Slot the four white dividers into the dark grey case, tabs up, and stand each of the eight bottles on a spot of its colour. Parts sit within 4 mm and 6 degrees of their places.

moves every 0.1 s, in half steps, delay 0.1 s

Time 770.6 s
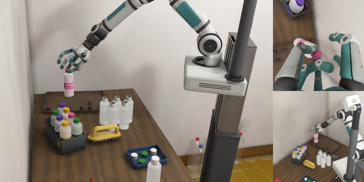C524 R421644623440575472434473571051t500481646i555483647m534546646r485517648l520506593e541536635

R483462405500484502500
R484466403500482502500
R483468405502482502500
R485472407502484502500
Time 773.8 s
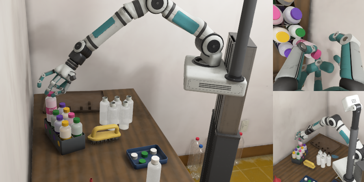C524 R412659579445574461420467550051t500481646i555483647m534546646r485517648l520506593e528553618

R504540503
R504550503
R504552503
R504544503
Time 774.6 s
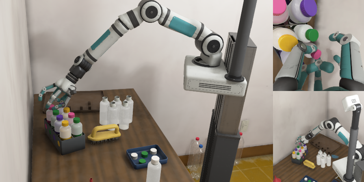C524 R412675579445574461420467550051t500481646i555483647m534546646r485517648l520506593e523562617

hold
hold
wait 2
Rt500488499r496506500
Rt500491497r496506499
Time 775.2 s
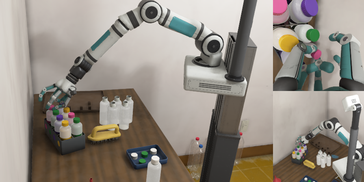C524 R412675579445574461420467550052t500479645i555483647m534546646r485517648l520506593e523562617

Rt500491497
Rt500491499r498503500
Rt500493502r500500501
Rt500496504r501498501
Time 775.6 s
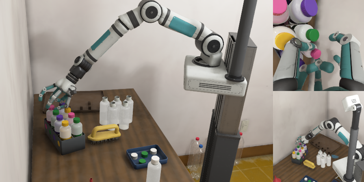C524 R412675579445574461420467550064t500468644i555483647m534546646r481522648l520506593e523562617

Rt500502505
hold
hold
Rt500501502
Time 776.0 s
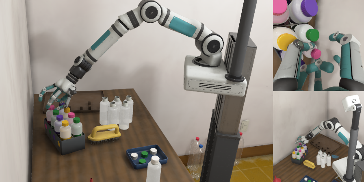C524 R412675579445574461420467550060t500471648i555483647m534546646r482521648l520506593e523562617

hold
hold
R502490502
R502478502
R502460502
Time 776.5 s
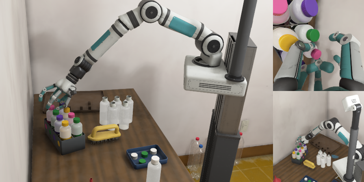C524 R412673579445574461420467550060t500471649i555483647m534546646r482520648l520506593e524561617

R504444501r501501499
R510426503r501502499
R518416505
R529420510
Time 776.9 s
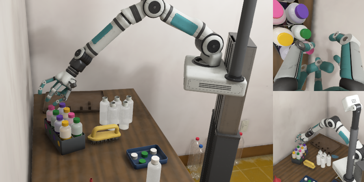C524 R413661579445573461420467550060t500471649i555483647m534546646r483521647l520506593e529551618

R543432512
R552446516
R556456516
R551474513
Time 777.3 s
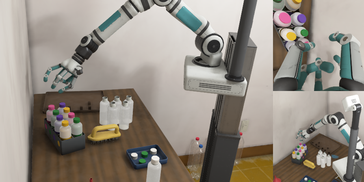C524 R424647582445573461420467550061t500471649i555483647m534546646r483522647l520506593e539539620

R539492510
R523506507
R511512506
hold
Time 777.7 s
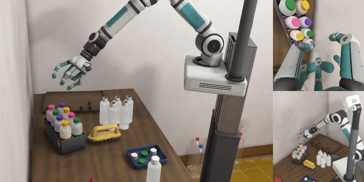C524 R429647583445573461420467550061t500471649i555483647m534546646r483522647l520506593e542536621

R504502503
hold
hold
hold
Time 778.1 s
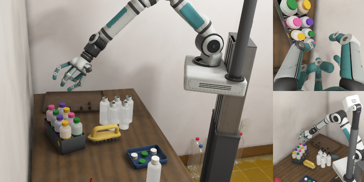C524 R429648583445574461420467550061t500471649i555483647m534546646r483522647l520506593e541536621

hold
hold
hold
hold
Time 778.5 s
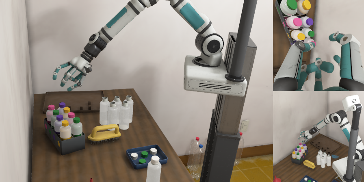C524 R429648583445574461420467550061t500471649i555483647m534546646r483522647l520506593e541536621

hold
hold
hold
hold
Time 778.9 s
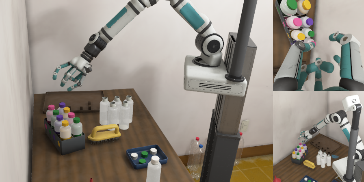C524 R429648583445574461420467550061t500471649i555483647m534546646r483522647l520506593e541536621

done
